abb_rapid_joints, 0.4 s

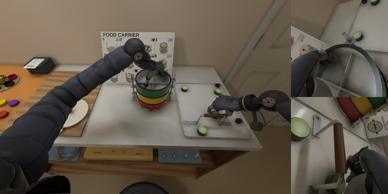R joints 68 66 -79 103 94 -46 -44, 529 -255 883, 20 -7 -98, 33 94 0, 24, tips 15 20 125, 15 74 125, 7 43 74, -10 40 66, -21 39 60. L joints 65 28 -53 100 55 -84 25, 576 69 990, -2 2 -100, -85 53 3, 96, tips 15 21 119, 21 -116 118, 4 -117 120, -12 -118 115, -28 -116 94. Torso joints 672. Base. Head 12 48. Camera 126 16 1382, 66 14 -74, 21 -98 0
T_ROB_R: MoveAbsJ [68.1,65.5,-79.5,103.4,93.7,-46.3,-43.7], vmax, fine, tool0;
T_ROB_R: g_MoveTo 23.9;
T_ROB_R: Set_thumb [14.9,19.8,124.7];
T_ROB_R: Set_index [15.1,73.9,125.3];
T_ROB_R: Set_middle [6.5,43.3,74.1];
T_ROB_R: Set_ring [-10.0,40.4,65.9];
T_ROB_R: Set_little [-20.9,38.9,59.6];
T_ROB_L: MoveAbsJ [64.9,28.4,-53.2,100.2,54.7,-84.4,25.0], vmax, fine, tool0;
T_ROB_L: g_MoveTo 96.0;
T_ROB_L: Set_thumb [14.9,20.7,118.8];
T_ROB_L: Set_index [21.2,-116.0,118.0];
T_ROB_L: Set_middle [4.3,-116.8,119.9];
T_ROB_L: Set_ring [-12.3,-117.6,115.4];
T_ROB_L: Set_little [-28.2,-115.5,93.7];
Set_torso [672.1];
Set_base [0.0,0.0,0.0];
Set_head [12.0,47.9];

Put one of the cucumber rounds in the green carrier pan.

T_ROB_R: MoveAbsJ [68.2,65.6,-79.5,103.4,93.9,-46.3,-43.8], vmax, fine, tool0;
T_ROB_R: g_MoveTo 4.8;
T_ROB_R: Set_thumb [16.0,36.0,121.6];
T_ROB_R: Set_index [16.9,57.0,122.3];
T_ROB_R: Set_middle [6.5,43.4,69.9];
T_ROB_R: Set_ring [-10.2,40.4,63.0];
T_ROB_R: Set_little [-20.5,38.9,56.5];
T_ROB_L: MoveAbsJ [66.8,27.5,-52.6,99.1,56.3,-86.4,24.8], vmax, fine, tool0;
T_ROB_L: Set_thumb [15.1,7.5,122.5];
T_ROB_L: Set_index [20.7,-103.7,123.5];
T_ROB_L: Set_middle [4.4,-105.8,124.3];
T_ROB_L: Set_ring [-12.3,-110.4,119.8];
T_ROB_L: Set_little [-28.2,-107.6,100.3];
